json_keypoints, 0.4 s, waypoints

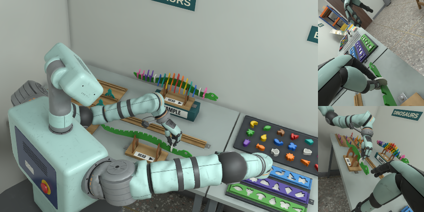R 500 -236 172, -32 32 -89, 41 89 17, 81, tips 13 -10 103, 18 89 104, 3 90 105. L 509 -2 116, 2 -4 -100, -44 90 -5, 0, tips 13 -34 104, 14 -47 105, 5 -37 56. Base. Camera -416 -813 1354, 54 53 -65, 74 -67 7
{"right": {"points": [537.7, -274.5, 278.9, 478.9, -281.2, 163.0, 520.4, -191.3, 180.3], "thumb": [12.6, -10.4, 103.3], "index": [17.8, 89.0, 104.3], "middle": [3.4, 89.6, 105.3]}, "left": {"points": [507.0, 3.0, 235.5, 504.6, 6.6, 115.2, 513.5, -11.3, 116.1], "thumb": [13.1, -34.0, 104.5], "index": [13.6, -46.5, 105.5], "middle": [5.4, -36.6, 56.0]}, "base": [0.0, 0.0, 0.000]}

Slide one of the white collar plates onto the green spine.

{"right": {"points": [537.6, -274.5, 278.9, 478.8, -281.3, 163.0, 520.4, -191.4, 180.3], "thumb": [12.6, -10.3, 103.3]}, "left": {"points": [507.3, 2.6, 234.1, 505.1, 6.2, 113.8, 513.9, -11.7, 114.7], "thumb": [13.8, -39.7, 102.7], "index": [14.6, -41.4, 103.7], "middle": [5.3, -36.6, 55.8]}, "base": [-0.1, -0.1, 0.000]}
